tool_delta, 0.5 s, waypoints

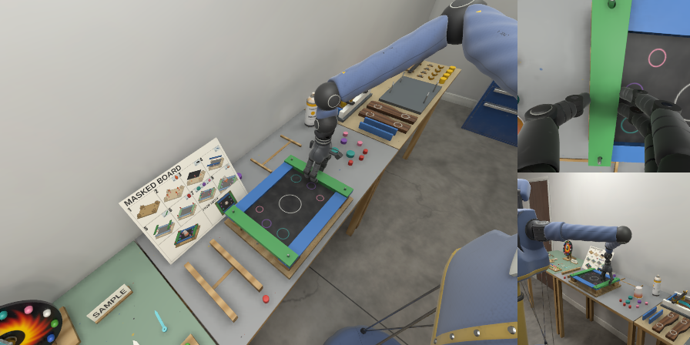R 200 801 705, 0 100 -1, -67 -1 -74, 44, tips 0 -33 176, 15 34 178, -15 34 178. Base. Camera 1773, -5 74 67, 100 7 0

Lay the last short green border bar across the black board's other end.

R500500499500500500510t500495500i500506500m500506500
